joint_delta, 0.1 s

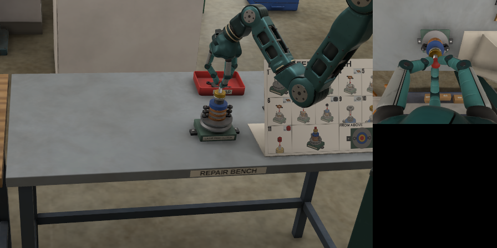R joints 10 13 116 17 -93 160, 477 -38 193, 0 0 -100, -96 -29 0, 13, tips 0 -13 152, 14 8 152, -14 8 152. Torso joints 825. Base. Camera -338 1473 1087, 44 -72 -53, -82 -57 9

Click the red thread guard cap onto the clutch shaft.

R501499492501509497487t500516490i478487485m523487485
